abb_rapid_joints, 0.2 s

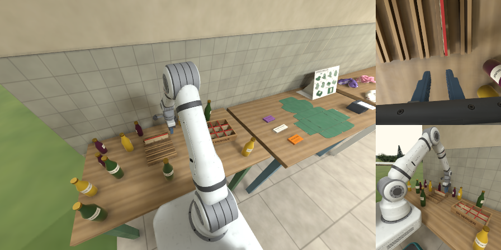R joints 0 38 103 -1 39 -88, 600 -3 110, 0 -1 -100, 100 -3 0, 26. Torso joints 536. Base. Camera -1 119 769, 65 -27 -71, -39 -92 0
MoveAbsJ [0.2,38.3,102.6,-0.6,39.1,-88.1], vmax, fine, tool0;
g_MoveTo 25.7;
Set_torso [535.7];
Set_base [0.0,0.0,0.0];

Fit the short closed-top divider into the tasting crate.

MoveAbsJ [-5.6,39.7,100.1,0.0,40.1,-83.9], vmax, fine, tool0;
